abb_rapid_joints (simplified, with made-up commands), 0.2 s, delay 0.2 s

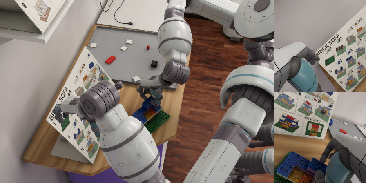R joints 137 1 -98 120 70 -98 135, 506 222 69, -5 8 -100, 97 -25 -7, 14, tips 26 33 134, 27 79 136, 9 56 78. L joints 52 76 27 108 79 -100 12, 579 605 303, 0 0 -100, -100 0 0, 119, tips 21 14 152, 30 -130 154, 6 -130 154. Torso joints 290. Base. Camera 107 1064 1183, 32 -58 -75, -87 -49 1
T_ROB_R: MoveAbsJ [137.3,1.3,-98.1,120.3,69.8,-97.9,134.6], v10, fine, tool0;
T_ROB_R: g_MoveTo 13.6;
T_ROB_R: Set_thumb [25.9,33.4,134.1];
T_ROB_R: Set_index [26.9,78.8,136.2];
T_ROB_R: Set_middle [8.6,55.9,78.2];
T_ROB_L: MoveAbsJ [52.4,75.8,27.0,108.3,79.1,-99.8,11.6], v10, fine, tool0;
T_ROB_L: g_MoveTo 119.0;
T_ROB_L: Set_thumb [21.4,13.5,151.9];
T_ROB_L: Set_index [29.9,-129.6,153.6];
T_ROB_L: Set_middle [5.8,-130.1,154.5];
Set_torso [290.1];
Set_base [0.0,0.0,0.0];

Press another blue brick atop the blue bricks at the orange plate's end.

T_ROB_R: MoveAbsJ [137.0,1.2,-98.3,120.3,69.6,-97.8,134.8], v10, fine, tool0;
T_ROB_R: g_MoveTo 0.0;
T_ROB_R: Set_thumb [25.9,48.4,126.9];
T_ROB_R: Set_index [28.9,62.9,128.1];
T_ROB_R: Set_middle [8.6,55.9,79.2];
T_ROB_L: MoveAbsJ [52.4,75.8,26.9,108.2,79.1,-99.7,11.6], v10, fine, tool0;
Set_base [0.0,0.1,0.0];
